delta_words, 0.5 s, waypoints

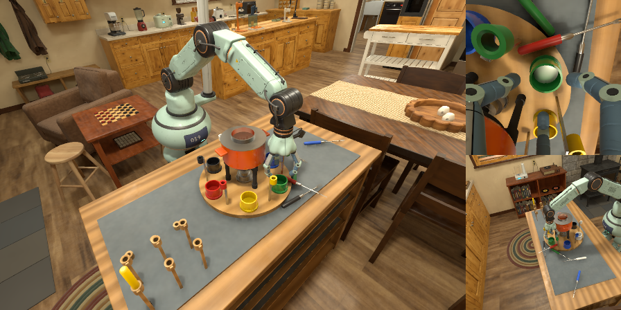R 135 522 585, 0 100 -1, 6 -1 -100, 68, tips 0 -42 147, 37 21 147, -36 21 147. Base. Camera 639, -4 61 79, 100 6 0

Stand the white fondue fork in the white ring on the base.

R right 3 up 39 near 3 tipaway 0 open 1t500500500i500500500m499500500 B500500500
